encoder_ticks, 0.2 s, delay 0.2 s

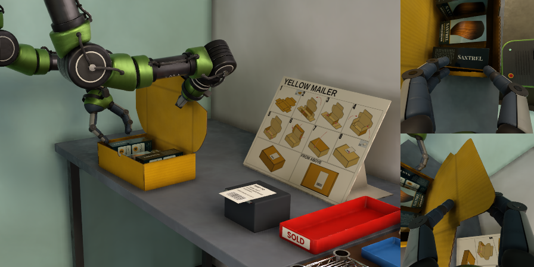R joints 10 11 83 46 -104 -45, 579 -102 1059, 43 87 -25, 62 -8 78, 48, tips 0 -33 145, 12 32 147, -12 32 147. L joints 2 5 78 24 -113 -18, 463 114 896, 19 -56 -81, -96 5 -26, 63, tips 0 39 146, 12 -41 147, -12 -41 147. Torso joints 801. Base. Camera -445 -1479 1398, 59 76 -27, 79 -61 0
2163,2171,2998,2567,866,1535,48,0,-33,145,12,32,147,-12,32,147,2073,2110,2931,2325,763,1848,63,0,39,146,12,-41,147,-12,-41,147,801,0,0,2048

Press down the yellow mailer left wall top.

2159,2190,3008,2468,880,1337,49,0,-33,145,12,32,147,-12,32,147,2072,2102,2930,2314,786,1835,77,0,54,146,12,-41,147,-12,-41,147,801,0,0,2048
